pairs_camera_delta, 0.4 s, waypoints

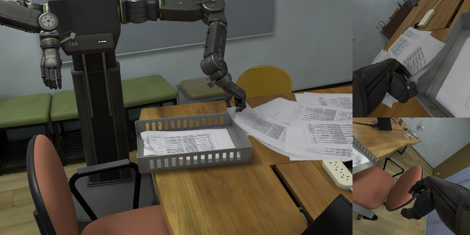R -399 -117 1441, 5 90 44, 16 43 -89, 39, tips 13 13 104, 18 65 105, 3 65 105, -10 66 102, -23 68 92. L 225 -23 1604, 1 89 45, -97 -11 23, 0, tips 15 -31 91, 16 -44 92, 6 -36 61, -8 -34 54, -18 -33 49. Camera 1536, -5 -90 -44

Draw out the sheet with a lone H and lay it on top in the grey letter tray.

R: position x=+0 y=+0 z=+0 grip=+1 thumb thumb_x=+0 thumb_y=+0 thumb_z=+0 ring ring_x=+0 ring_y=+0 ring_z=+0 | L: position x=-24 y=-2 z=+6 rotation rx=+0.2 ry=-0.3 rz=+0.5 thumb thumb_x=+0 thumb_y=-1 thumb_z=-1 index index_x=+0 index_y=+1 index_z=-1 middle middle_x=+0 middle_y=+0 middle_z=+0 ring ring_x=+0 ring_y=+0 ring_z=-1 little little_x=+0 little_y=+0 little_z=+0
